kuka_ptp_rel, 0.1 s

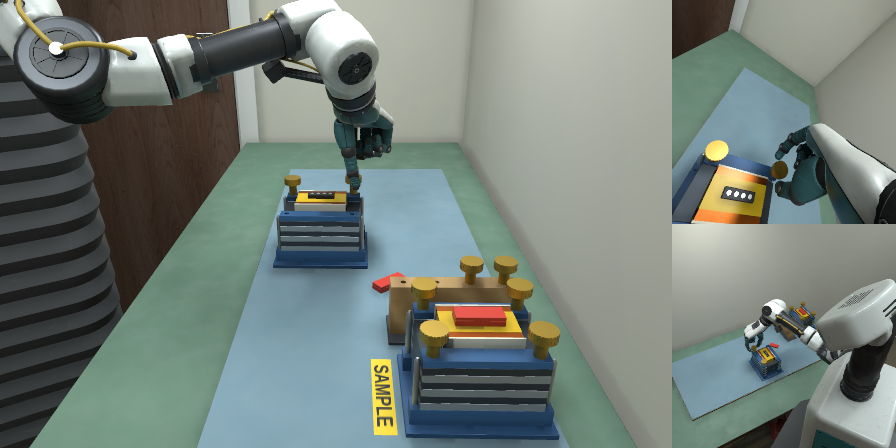R joints 20 38 80 64 -78 -51, 493 -408 123, 0 0 -100, 71 70 0, 14, tips 6 27 125, 25 66 126, 7 45 69, -10 42 62, -22 41 56. Torso joints 449. Base. Camera 97 -1089 398, 43 80 -41, 88 -48 -1

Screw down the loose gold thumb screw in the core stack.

GRIP(2.5)
SET_thumb({thumb_x 3.5, thumb_y 2.5, thumb_z -0.8})
SET_index({index_x -2.4, index_y -3.4, index_z -0.9})
